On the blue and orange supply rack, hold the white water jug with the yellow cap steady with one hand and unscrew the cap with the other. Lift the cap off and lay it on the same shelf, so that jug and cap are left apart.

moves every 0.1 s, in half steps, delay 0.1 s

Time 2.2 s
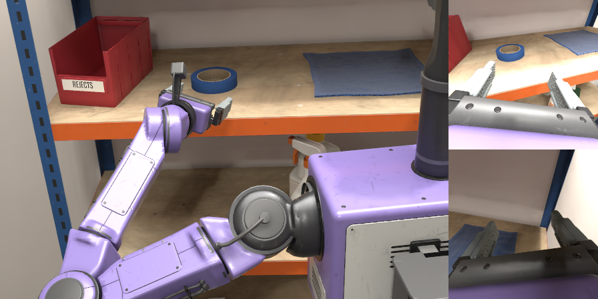C529 R617598590490509599595472512094e688609486 L484633549530514594592523467094e440660426

hold
R492502492500502502500 L500512494498502502500
R479504481498502504500 L499532486492508506500
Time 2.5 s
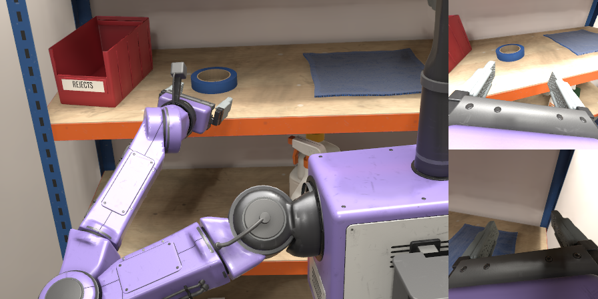C529 R617598590490509599595472512094e688609486 L484633549530514594592523467094e440660426

R457510464496504508500 L497564474484514511500
R436516445496506512500 L493596464475522515500
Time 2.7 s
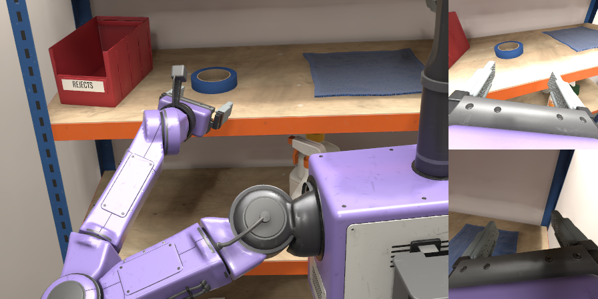C529 R615598588491510599596474511094e688608487 L484636548532517593591523465094e440660425

R417524431495508516500 L492618460471526517500
R407530422495508518500 L492630460467528517500
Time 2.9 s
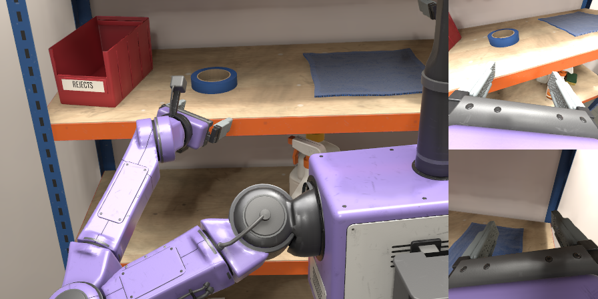C529 R609600583492511599597477510094e686606487 L484645545537525589587525457094e442662422

R403538420493506518500 L493632468467528515500
R403546420493504516500 L493630476465528513500
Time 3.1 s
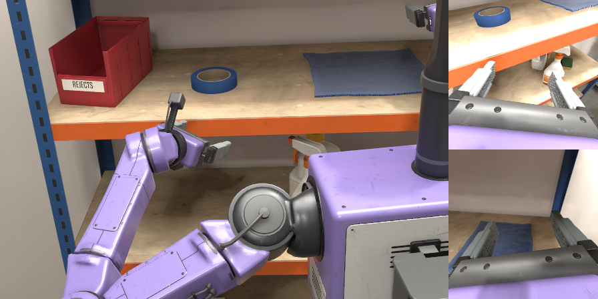C529 R601602577494512599598483508094e683602489 L483656541542535583582524448094e444663418

R405552420493502516500 L495626486468526509500
R405556422495500516460 L496620494468524507460
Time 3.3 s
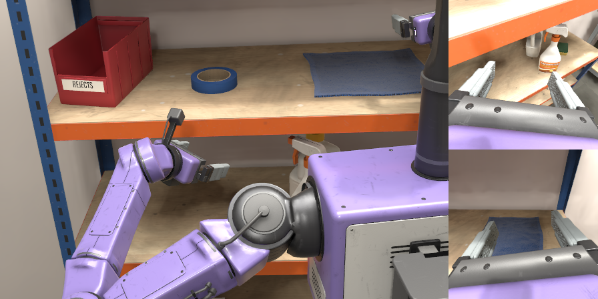C529 R593606570495513599599488507094e678597491 L483667540547545576577521439094e444662417

R405560424497498514460 L498614502472522505460
R405566426497496514460 L500608510474520501461
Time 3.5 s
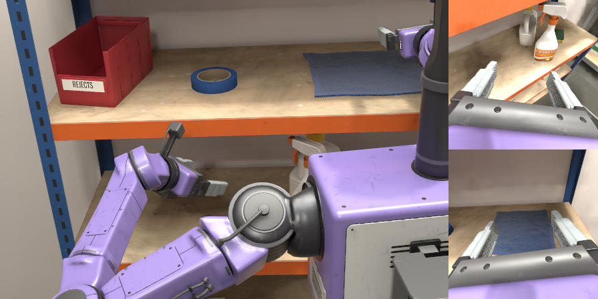C529 R585611563494514599599492507079e672592493 L482677539552552568572517433073e443661419

R407572430500494512481 L501600522476520499500
R409576434500492512500 L505592530478518497500
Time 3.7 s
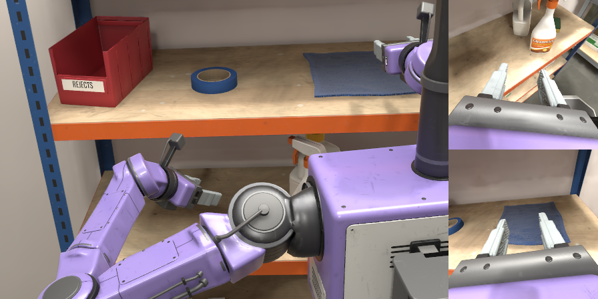C529 R577617557492514599600496508054e664589495 L482686540556557561568512427050e440658422

R408582438500488510500 L510584540482518493500
R408586442500486510500 L514576547484516491500
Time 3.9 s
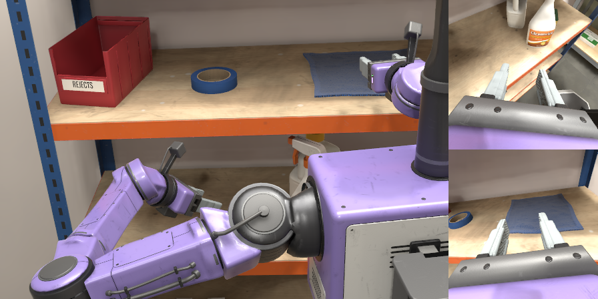C529 R569623551490514599599500511054e655586498 L483694543560560554563506423050e438654429

R410590448502482508500 L516566557488514490500e482394635
R412594454504480508500 L515558567493512488500e500398652
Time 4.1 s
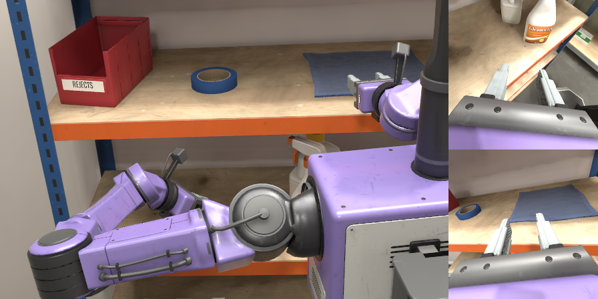C529 R561631546485513598599503515045e646585501 L485701547564560547559501419050e435649438

R413600462504476506500 L523548577497512486500e516434653
R415604470504474506500 L536540588501512482500e526484641
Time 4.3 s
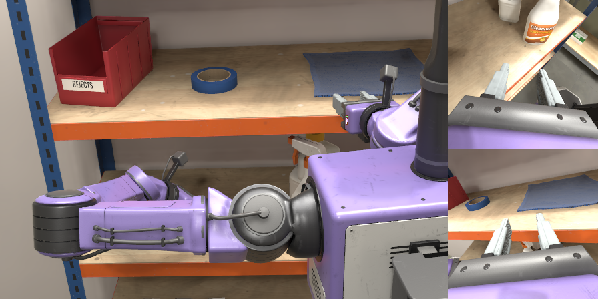C529 R553639542479512597598505520045e636585504 L485706552568559544556497417050e434639450

R415608478504470504500 L552526596505512476500e533524627
R416610487506468502500 L560514603509512472500
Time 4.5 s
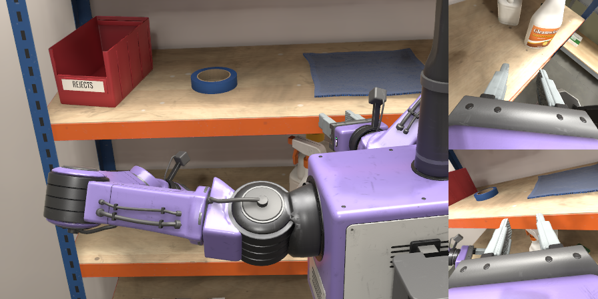C529 R546647540472510595596506528045e625587507 L488709560572556541552494415050e437635463

R422612499506464500500 L568498607513512471500
R427612511506462500500e429568531 L573482611517510469500
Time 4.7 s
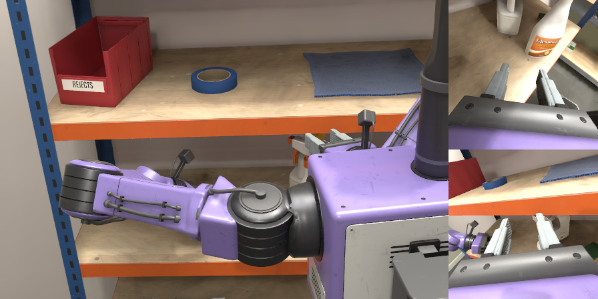C529 R539657539463508593593506537045e616592509 L493710568578549539548492413050e440639473

R435610523506460498500e449570534 L579470611521508467500
R441606532506460498500e463574534 L582460609523506465500
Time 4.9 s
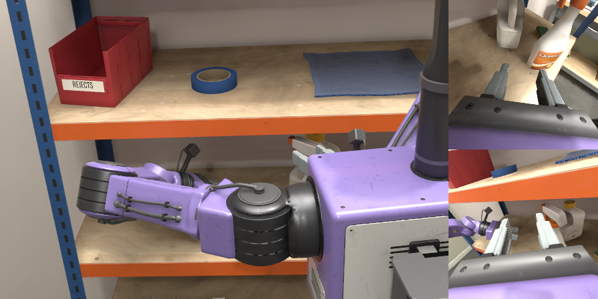C529 R533666540453506588588505547045e610597512 L499709578584540538544492411050e444644482

R446600540504460496500e486576539 L582450603525506467500e579584571
R454594548504460494500e516586549 L582442599525504467500e589580568
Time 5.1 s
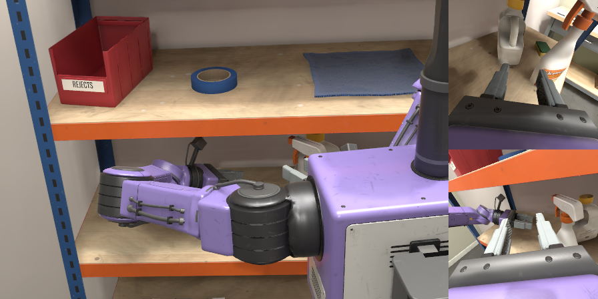C529 R527675543443505582582504557045e605603514 L506705587588529538542494409050e450652489

R464582549504464494500e526578545 L574444587523502469500e590568560
R476566545502472494500 L561452569519500475500e582552551
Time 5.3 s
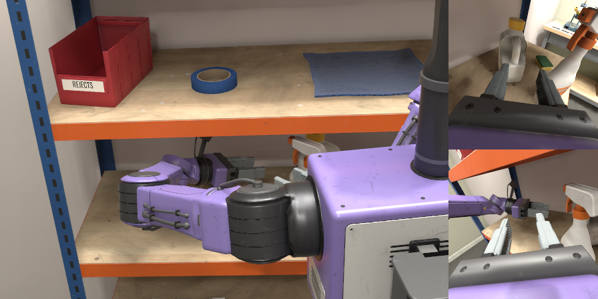C529 R523683546434505575575502566045e605610518 L513700595591518538539497408050e457658495

R487542531502482496500 L542466544513500483500e561532533
R495520518 L521480521
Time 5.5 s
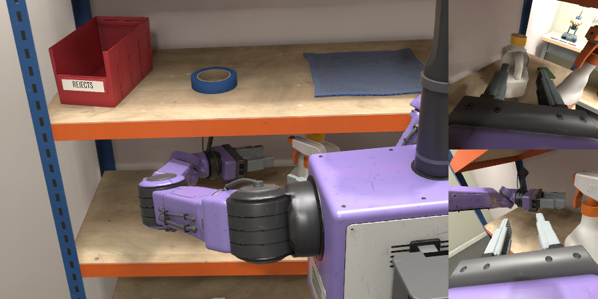C529 R521689550429505570570501572045e607617521 L518697601592509539539499408050e465663500

hold
R500502500500498498500
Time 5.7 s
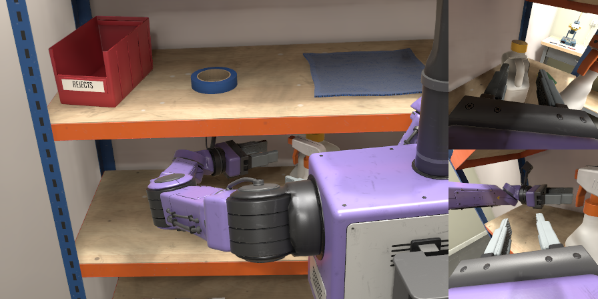C529 R520690552427505568568500573045e607618522 L520695603592506539539500408050e469665502

hold
hold
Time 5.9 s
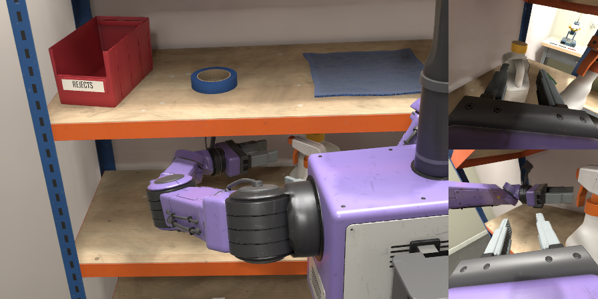C529 R520690551427505568568500573045e608619522 L520695603592506539539500408050e469665502

hold
hold
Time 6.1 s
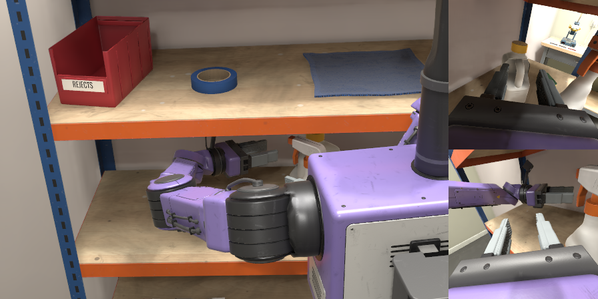C529 R520690552426505568568500574045e608618522 L520695603592506539539500408050e469665502

hold
R500504500e502506500 L500504500e500506500
R500516500e502520500 L500516500e500518500
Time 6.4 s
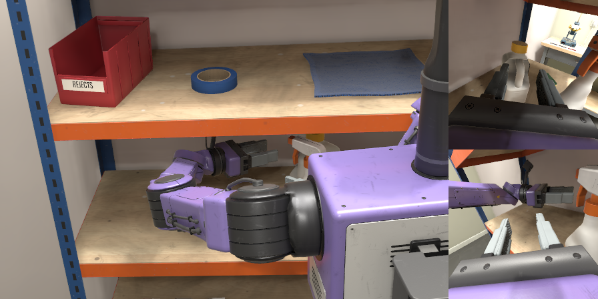C529 R520690551426505568568500574045e608618522 L520695603592506539539500408050e469665502

R500534500e502536502 L500534500e500534500
R500552500e498552502 L500552500e504548502
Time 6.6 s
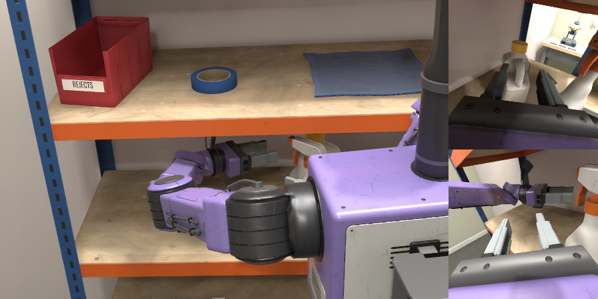C529 R520691551426505568568500574045e608619522 L520696603592506539539500408050e469666502

R500560500e496560502 L500560500e506554502
R500560500e496558502 L500560500e506556502
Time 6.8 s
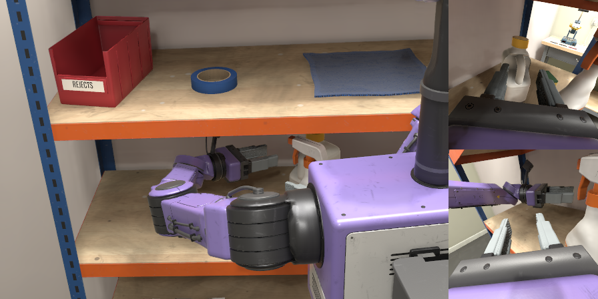C529 R520695551427505568568500574045e608623523 L520700603592506539539500408050e470670502

R500552500e498552500 L500552500e502552500
R502548500e500550500 L500548500e500550500
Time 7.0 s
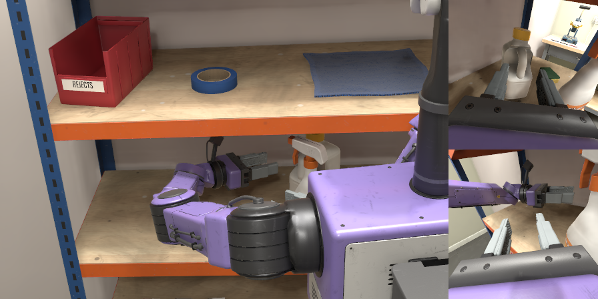C529 R520701551426505568568500574045e608629523 L520705603592506539539500408050e470674502

R502548500e500550500 L500548500e500550500
R500548500e502548500 L500548500e498548500
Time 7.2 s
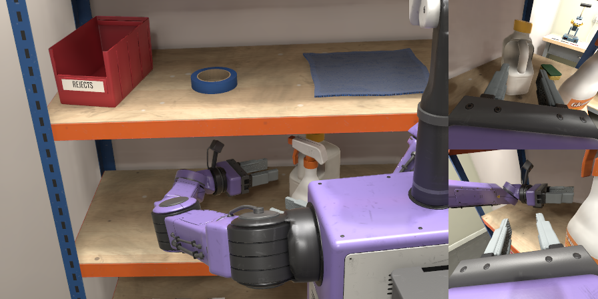C529 R520705552426505568568500574045e608633523 L520710603592506539539500408050e470679502

R500538500e504542498 L500538500e492546498
L500522500e492528498
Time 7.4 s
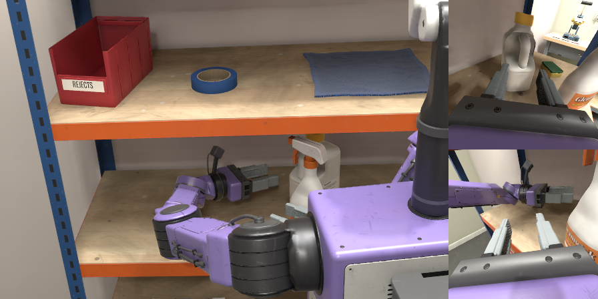C529 R520709551426505568568500574045e608637523 L520714603592506539539500408050e470683502

hold
hold
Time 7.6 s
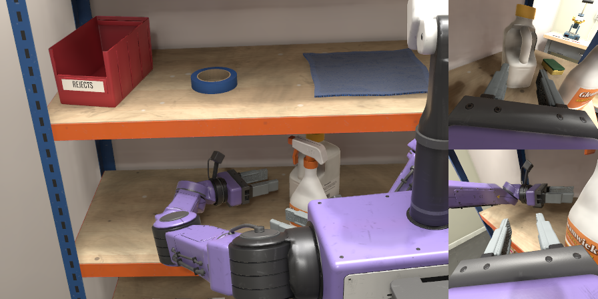C529 R520712552427505568568500574045e608640523 L520717603592506539539500408050e469686502

hold
R500502500
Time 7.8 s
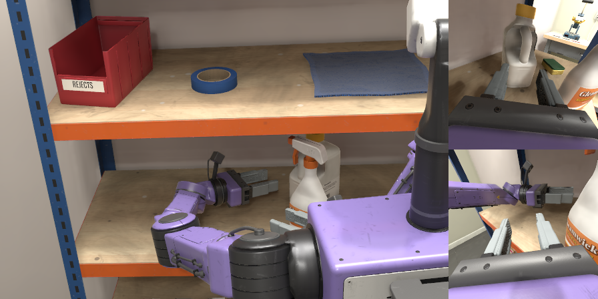C529 R520712552427505568568500574045e608640523 L520716603592506539539500408050e469686502

hold
hold
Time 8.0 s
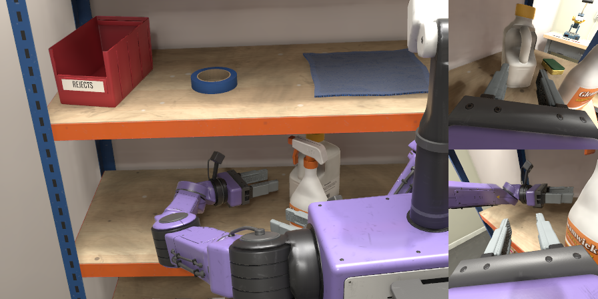C529 R520712551427505568568500574045e608640523 L520717603592506539539500408050e469686502

L508496502
L520488505
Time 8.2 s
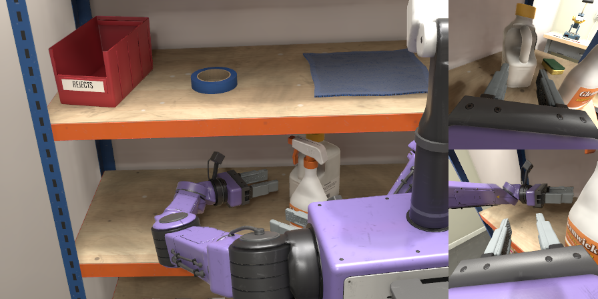C529 R520712552426505568568500574045e608640523 L520717603592506539539500408050e469686502

L539478514502502498500e518506507
L559472520e529512513
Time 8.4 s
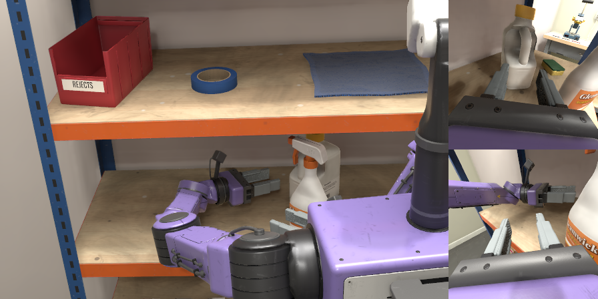C529 R520712552426505568568500574045e608640523 L522716603592506539539500408050e470686502

L573474527e545516520
L581480531e557514524
